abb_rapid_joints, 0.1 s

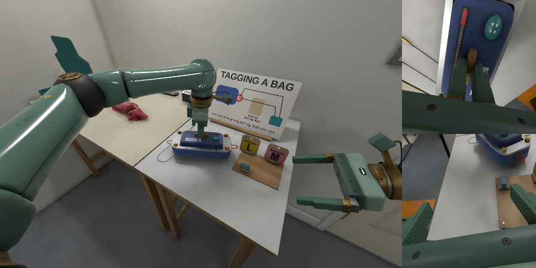R joints 85 57 -76 108 -61 57 -80, 499 -100 133, -3 91 -42, 100 4 0, 110. L joints 109 34 -93 81 130 -110 11, 601 204 96, -1 1 -100, -95 -31 0, 9. Torso joints 205. Base. Head 23 39. Camera 207 34 448, 71 31 -63, 40 -92 0
T_ROB_R: MoveAbsJ [84.8,57.0,-75.8,107.5,-61.0,57.0,-80.0], vmax, fine, tool0;
T_ROB_R: g_MoveTo 110.0;
T_ROB_L: MoveAbsJ [109.4,34.1,-93.3,81.3,129.5,-110.4,10.7], vmax, fine, tool0;
T_ROB_L: g_MoveTo 9.2;
Set_torso [204.7];
Set_base [0.0,0.0,0.0];
Set_head [23.3,39.4];

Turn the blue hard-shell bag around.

T_ROB_R: MoveAbsJ [84.8,57.0,-75.8,107.6,-60.9,57.0,-80.0], vmax, fine, tool0;
T_ROB_L: MoveAbsJ [107.4,34.0,-90.0,81.4,128.7,-113.0,-3.8], vmax, fine, tool0;
T_ROB_L: g_MoveTo 0.1;
